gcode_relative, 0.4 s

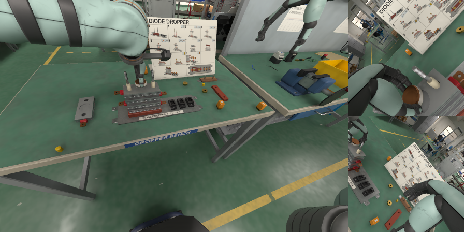R 468 -371 321, 0 0 -100, 98 21 0, 72, tips 13 -3 104, 20 82 105, 5 82 105. L 613 -42 153, 0 0 -100, -100 0 0, 33, tips 13 -16 105, 20 -61 105, 5 -62 105. Base. Camera 235 -29 397, 60 -25 -76, -29 -95 9

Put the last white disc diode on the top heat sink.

T2 G91 G1 X-1.0 Y0.3 Z-17.3 A0.0 B0.0 C0.0 S18.2
